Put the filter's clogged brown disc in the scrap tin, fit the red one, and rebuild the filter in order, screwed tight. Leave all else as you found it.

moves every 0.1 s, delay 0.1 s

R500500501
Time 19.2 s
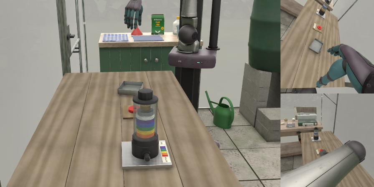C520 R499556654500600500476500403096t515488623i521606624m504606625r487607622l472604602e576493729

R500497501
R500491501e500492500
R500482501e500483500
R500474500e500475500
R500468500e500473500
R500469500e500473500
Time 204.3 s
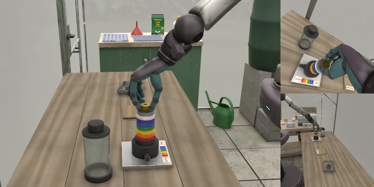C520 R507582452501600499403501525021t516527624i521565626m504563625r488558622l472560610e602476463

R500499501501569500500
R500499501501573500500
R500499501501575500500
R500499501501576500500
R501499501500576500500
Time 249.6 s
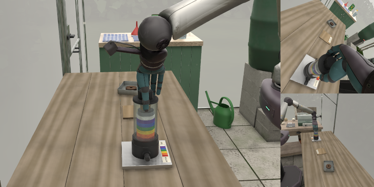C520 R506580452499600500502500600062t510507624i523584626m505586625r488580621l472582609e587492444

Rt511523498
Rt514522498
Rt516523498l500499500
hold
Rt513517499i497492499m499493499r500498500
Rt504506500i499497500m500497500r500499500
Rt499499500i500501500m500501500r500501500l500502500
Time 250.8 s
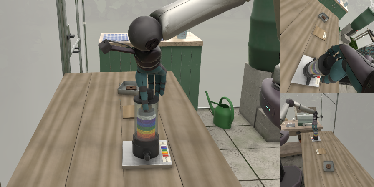C520 R507580453500600500515500599086t509496624i523598626m505598626r487595622l472593608e585493443

Rt504499500i499500500m499500500l500505498
hold
hold
Rt501500500
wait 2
R501497501
R501483501
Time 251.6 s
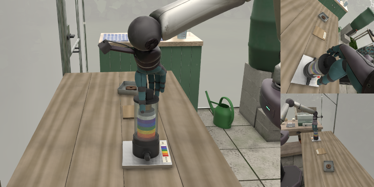C520 R507579453501600500515500599092t515493624i522600626m504600626r488601621l472599605e585493443

R501467501
R502454501500499500500
R503450502500497500500
R507448502500491500500
R511446503500484500500
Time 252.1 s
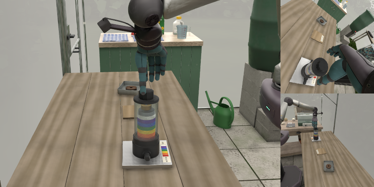C520 R508560453501600500509500600092t515493624i522600626m504600626r488601621l472599605e590488447

R516444505500476500500
R518446506500473500500
R514462505500479500500
R508480503
hold
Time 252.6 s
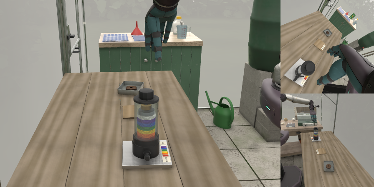C520 R513544454500600500481500598092t515493624i522600626m504600626r488601621l472599605e603477457

R501499500
hold
hold
hold
hold
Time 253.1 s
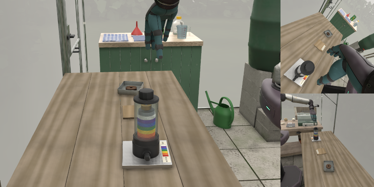C520 R513543454501600501481499598092t515493624i522600626m504600626r488601621l472599605e603477457

hold
hold
hold
hold
hold
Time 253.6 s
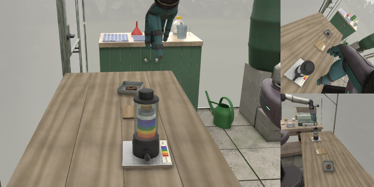C520 R513543454501600501481499598092t515493624i522600626m504600626r488601621l472599605e603477457

done
